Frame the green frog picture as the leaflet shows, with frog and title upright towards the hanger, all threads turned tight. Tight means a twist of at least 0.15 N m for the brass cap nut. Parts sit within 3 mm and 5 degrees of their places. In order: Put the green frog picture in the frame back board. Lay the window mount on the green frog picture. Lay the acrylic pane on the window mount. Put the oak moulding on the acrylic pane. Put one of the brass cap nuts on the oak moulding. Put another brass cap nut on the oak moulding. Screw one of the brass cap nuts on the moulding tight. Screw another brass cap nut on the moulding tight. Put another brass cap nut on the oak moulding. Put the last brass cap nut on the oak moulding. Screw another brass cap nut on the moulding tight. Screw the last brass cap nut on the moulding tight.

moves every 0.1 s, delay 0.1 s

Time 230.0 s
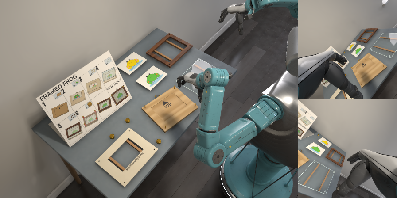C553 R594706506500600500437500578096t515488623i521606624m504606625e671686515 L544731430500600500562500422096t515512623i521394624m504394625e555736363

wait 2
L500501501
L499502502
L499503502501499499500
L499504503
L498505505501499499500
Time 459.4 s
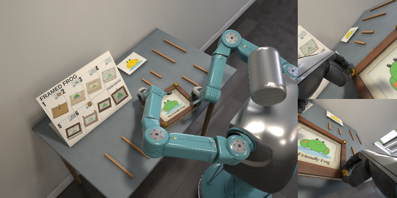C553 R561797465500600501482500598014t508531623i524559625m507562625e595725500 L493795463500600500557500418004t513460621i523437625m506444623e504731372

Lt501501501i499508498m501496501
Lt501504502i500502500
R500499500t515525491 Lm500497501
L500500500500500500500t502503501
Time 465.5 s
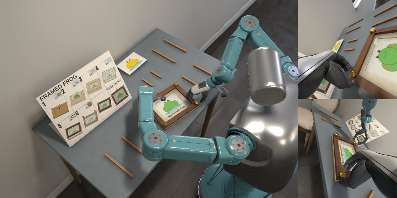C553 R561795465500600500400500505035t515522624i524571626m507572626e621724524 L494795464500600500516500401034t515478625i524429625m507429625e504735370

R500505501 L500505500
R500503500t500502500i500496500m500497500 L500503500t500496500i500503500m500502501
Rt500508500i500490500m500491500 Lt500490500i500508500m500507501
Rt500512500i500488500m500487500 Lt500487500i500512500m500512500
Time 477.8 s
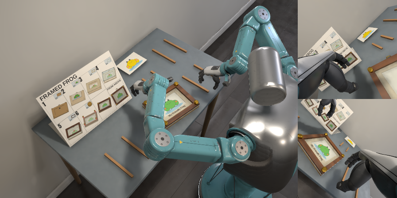C553 R573768472500600501423499564060t515510624i524585626m506584625e626706520 L491768452500600500577500436060t515491624i524416625m506416625e507719363

done
